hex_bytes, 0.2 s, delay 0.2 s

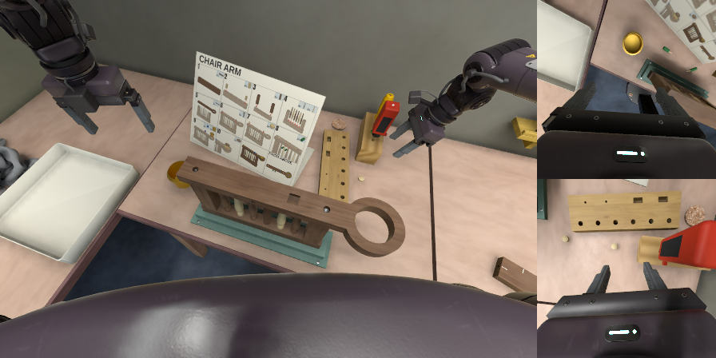R 385 529 438, -32 95 5, 13 -1 99, 60. L -311 349 339, 0 100 0, 100 0 4, 110. Base. Camera 684, 0 86 52, 100 0 0

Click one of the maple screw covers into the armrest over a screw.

8637819E58667986B074E800800800800800800000800800800
